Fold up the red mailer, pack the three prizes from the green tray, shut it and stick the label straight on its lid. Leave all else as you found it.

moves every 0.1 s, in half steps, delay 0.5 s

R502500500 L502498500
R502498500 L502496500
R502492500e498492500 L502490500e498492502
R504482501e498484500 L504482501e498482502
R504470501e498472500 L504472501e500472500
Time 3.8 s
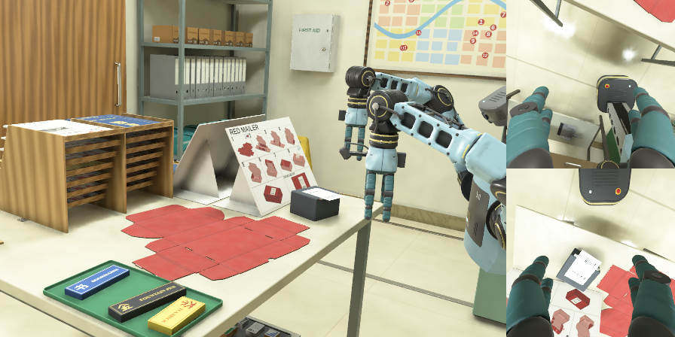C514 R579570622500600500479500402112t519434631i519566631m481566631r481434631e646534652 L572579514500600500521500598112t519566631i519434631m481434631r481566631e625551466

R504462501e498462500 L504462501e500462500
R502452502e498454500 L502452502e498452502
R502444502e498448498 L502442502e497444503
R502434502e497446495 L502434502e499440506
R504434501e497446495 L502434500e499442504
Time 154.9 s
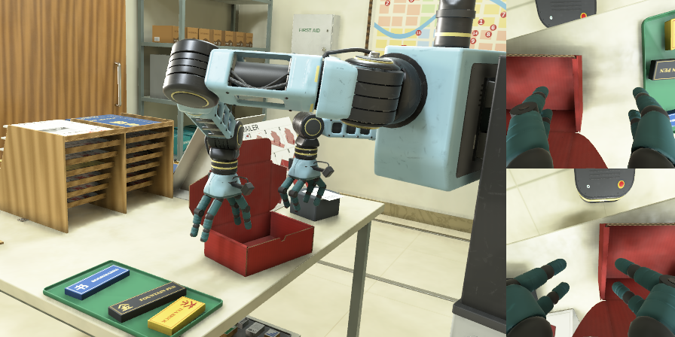C514 R538600573500600501428500431061t519462620i519539620m481538621r481462621e613545587 L487600524500600500428500431112t518566631i519434631m481434631r481566631e478510457

Rt500495500
hold
hold
R517490522490500510500t500512500i500487500m500487500r500513500 L478498454500492500500
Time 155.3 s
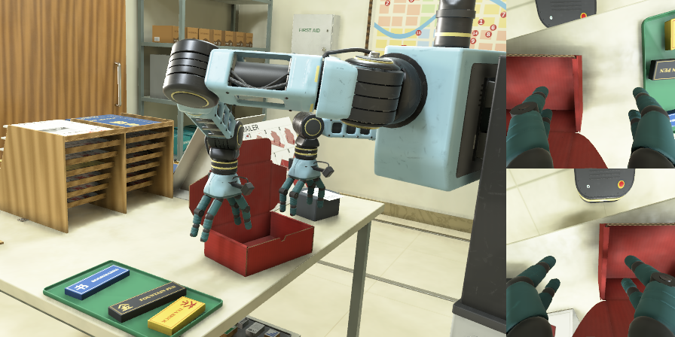C514 R538600573500600501428500431101t519441631i519558630m481558630r481442630e613545587 L487600524500600500428500431112t518566631i519434631m481434631r481566631e478510457

R534482547479500520500 L455496410500484500500
R548476566471500528500t500511500i500488500m500488500r500512500 L439496371500478500500e490494373
R554474570470500532500t500511500i500489500m500489500r500511500 L440496361500478500500e500508358
R555474572470500532500t500511500i500488500m500488500r500512500 L447502356500476500500e512516357
R549474571472500533500t500511500i500489500m500489500r500511500 L457510355498476500500
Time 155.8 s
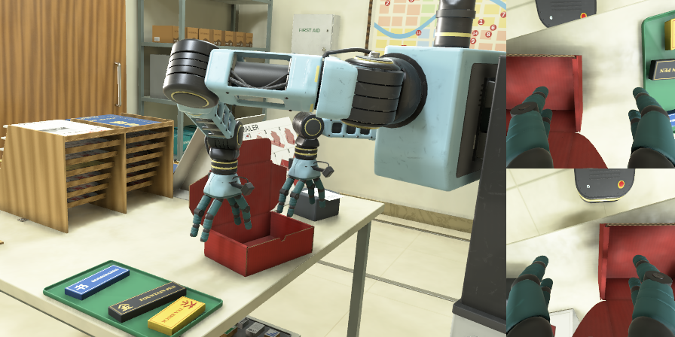C514 R538600573500600501428500431112t519434631i519566631m481566631r481434631e614545587 L487600524500600500428500431112t518566631i519434631m481434631r481566631e478510456

R535482551481500522500t500511500i500489500m500489500r500511500 L472522352498476500500
R520490529489500512500t500511500i500489500m500489500r500511500 L487528349498478500500
Rt500502500i500498500m500498500r500502500 L500536348498478500500
Rt500505499i500492499m500492499r500508499 L508536356498478500500
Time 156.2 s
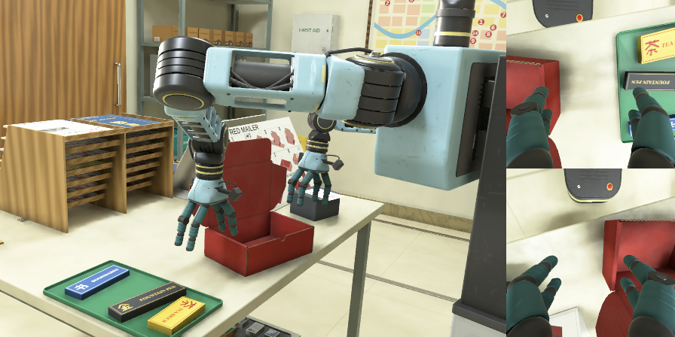C514 R544596583485598485430479432083t519451632i519550631m481550631r481450631e632541590 L477600505500600501436501423112t518566631i519434631m481434631r481566631e477510433

R500498498t500504500i500495500m500495500r500505500 L509528397
Rt500505500 L507514444
Rt500505499i500493499m500493499r500507499
Rt500511498i500484497m500484497r500516497
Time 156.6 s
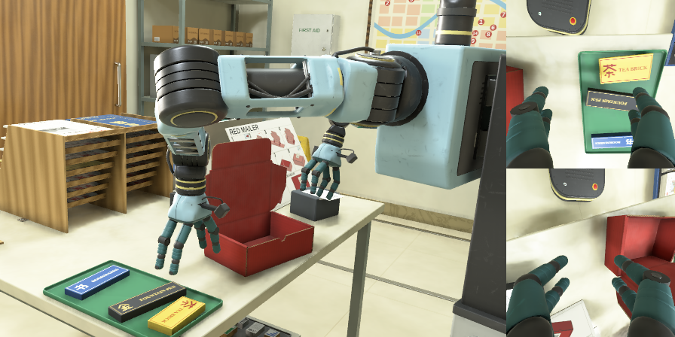C514 R550594590473593475433463435060t519463632i519539631m481538631r481462631e640539590 L473602484500600501446501416112t518566631i519434631m481434631r481566631e482513416

Rt500499500i500499500m500500499r500499500
Rt500497501i500504501m500504501r500496501
L495514503
Rt500498500 L481540510e480510532
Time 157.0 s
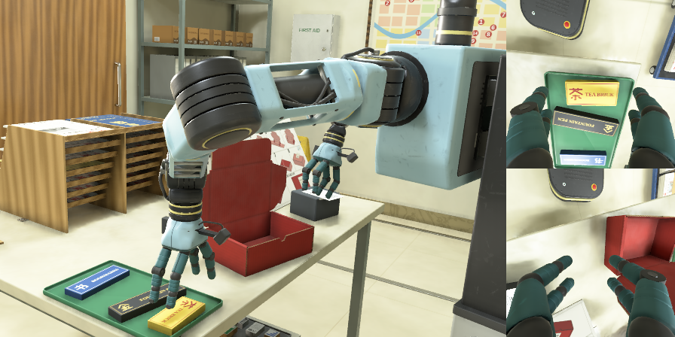C514 R550593590473593474433463436048t519468631i519532631m481532631r481468631e639539590 L473607465500600501454500411112t518566631i519434631m481434631r481566631e492515400

L475558513e470512542
Rr500499500 L476558513
L486546509
L493536503
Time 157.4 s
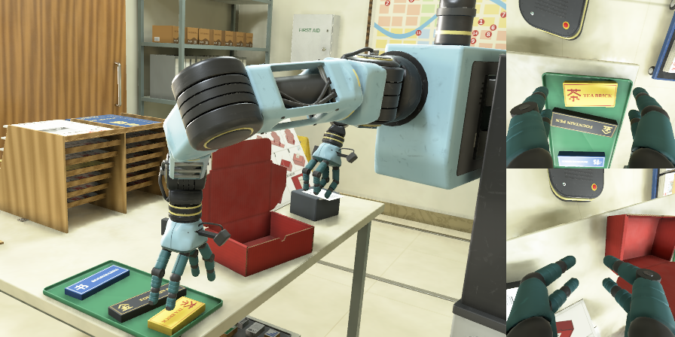C514 R549593591473593474433463436042t519470631i519529631m481529631r481471631e639539590 L473607465500600500454500411112t518566631i519434631m481434631r481566631e491515400

L498528500
L502526498
L502520498
hold
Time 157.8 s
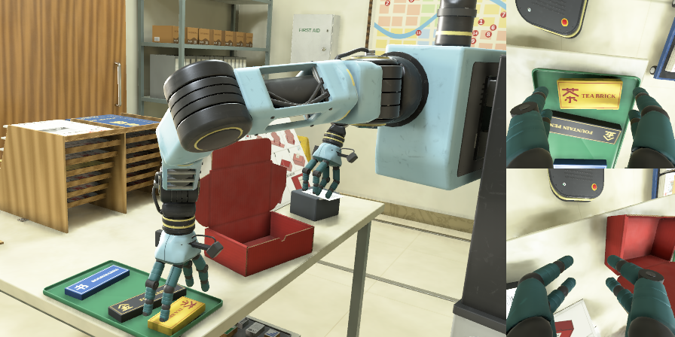C514 R549594591473593474433463436046t519469631i519531631m481531631r481469631e639539590 L469616467501600499454500411112t518566631i519434631m481434631r481566631e487517407

hold
hold
Lt500495500i500505500m500505500r500495500
hold
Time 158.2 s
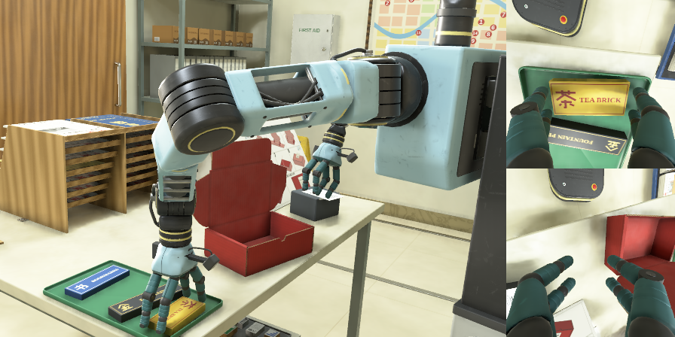C514 R550593590473593474433463436046t519469631i519531631m481531631r481469631e640539590 L469621467500600500454500411112t518566631i519434631m481434631r481566631e485518410

L500498500t500495500i500505500m500505500r500495500
Lt500499501i500501501m500502501r500498501
Lt500493503i500512504m500512504r500488504
Lt500485504i500523505m500523505r500478505
Lt500481503i500530504m500530504r500471504
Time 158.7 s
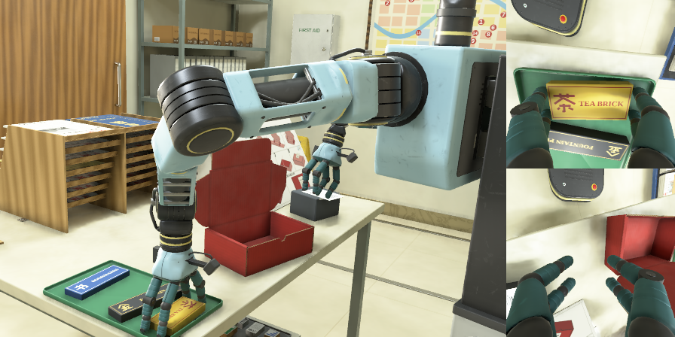C514 R549593590473593474433463436046t519469631i519531631m481531631r481469631e640539590 L469622467500600500454500411112t518564631i519436631m481436631r481564631e485519410

Lm500529504
hold
hold
hold
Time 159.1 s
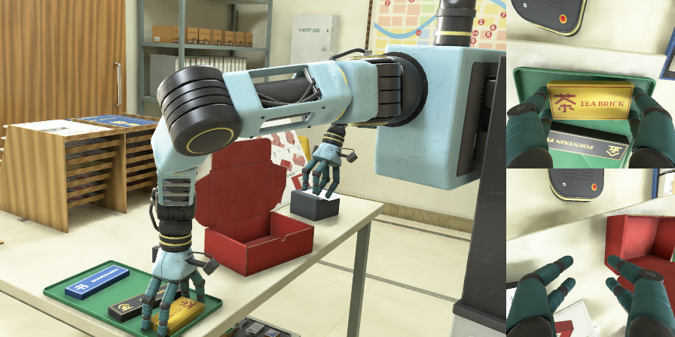C514 R549593591473593474433463436046t519469631i519531631m481531631r481469631e640539590 L469622467500600500454500411107t518561632i519438632m481438632r481561632e485519410

hold
L502490498
L502476498
L502456500
L502436500
L502436500
L502456498
hold
L502494498
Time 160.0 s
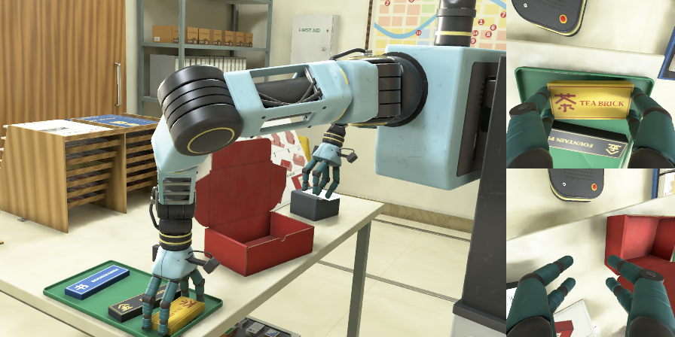C514 R549593591473593474433463436046t519469631i519531631m481531631r481469631e639539590 L469620467500600500454500411106t518561632i519439632m481439632r481561632e486518408

hold
hold
hold
hold
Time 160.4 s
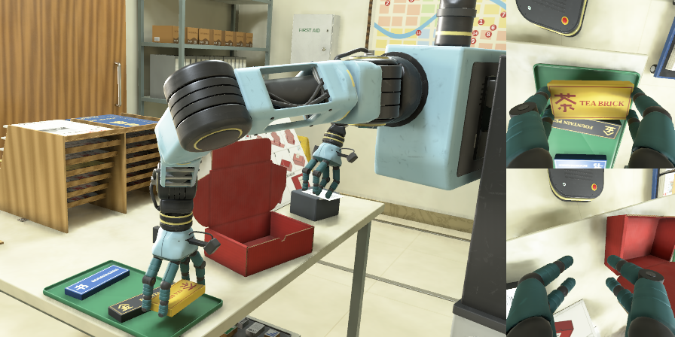C514 R550593590473593474433463436046t519469631i519531631m481531631r481469631e640539590 L469612467500600500454500411106t518561632i519439632m481439632r481561632e488516405

L502498500
hold
hold
L512484548500506500500
L521470595500512500500
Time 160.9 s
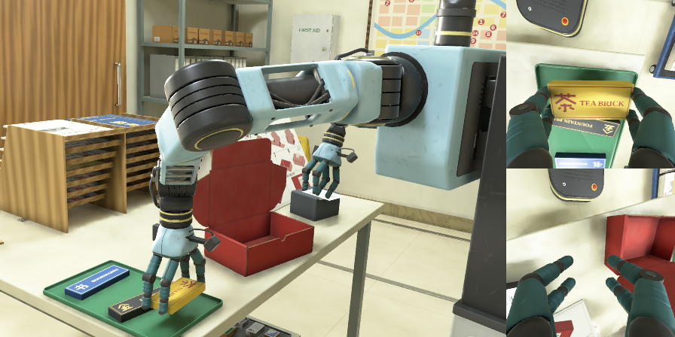C514 R549593590473593474433463436046t519469631i519531631m481531631r481469631e639539590 L469611467500600500454500411106t518561632i519439632m481439632r481561632e489516404

L530458636500516500500e446490601
L534458647500518500500
L538458646502518500500
L545464642502518500500
L557470638502516500500
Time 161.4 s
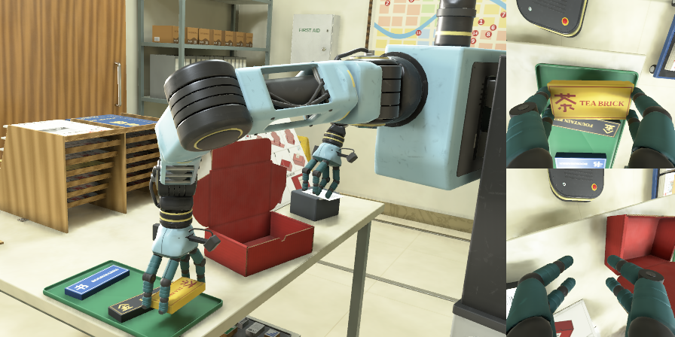C514 R549593590473593474433463436046t519469631i519531631m481531631r481469631e639539590 L470610470500600500453500412106t518561632i519439632m481439632r481561632e486516408

L565476636502516500500
L574482634502516500500e498502633
L581488631502516500500e510504638
L588494627502516500500e521508634
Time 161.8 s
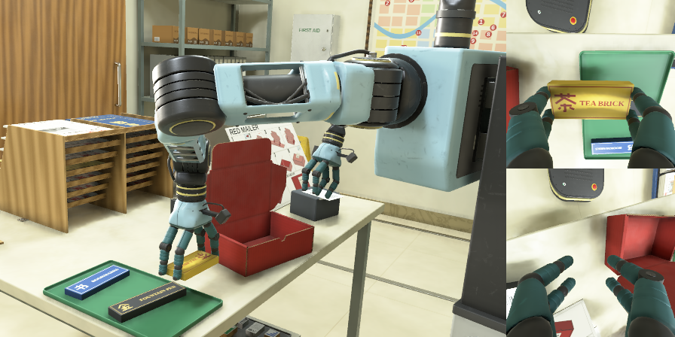C514 R549594591473593474433463436046t519469631i519531631m481531631r481469631e640539590 L475604494500600499444500417106t518561632i519439632m481439632r481561632e478515428

L592496626502514500500e533514635
L593498624502514498500e542516629
L590506617502514498500e552520623
L574526597
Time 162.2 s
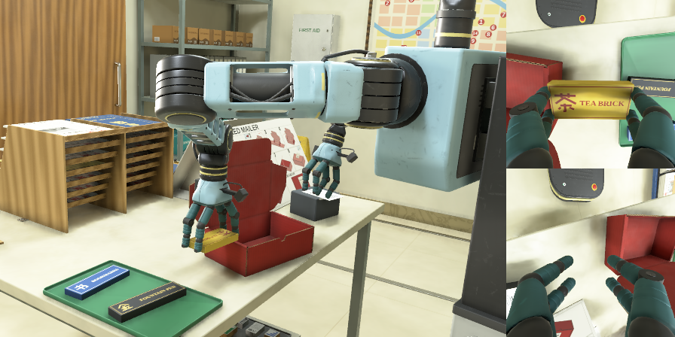C514 R549593591473593474433463436046t519469631i519531631m481531631r481469631e640539590 L485600517500600499437500422106t518561632i519439632m481439632r481561632e477515450

L555550572502508500500
L533574543
L516584520
L505584505
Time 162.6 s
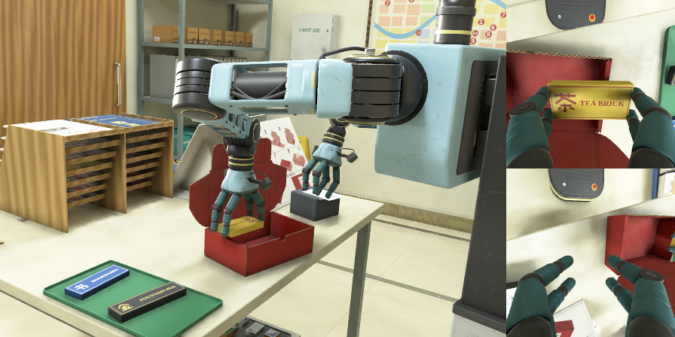C514 R550594591473593474433463436046t519469631i519531631m481531631r481469631e640539590 L500600538500600499431499428106t518561632i519439632m481439632r481561632e483517472

L498576498
L497560497
L497542495t500486503i500521504m500521504r500479504
L497524497t500495501i500507502m500507502r500493502
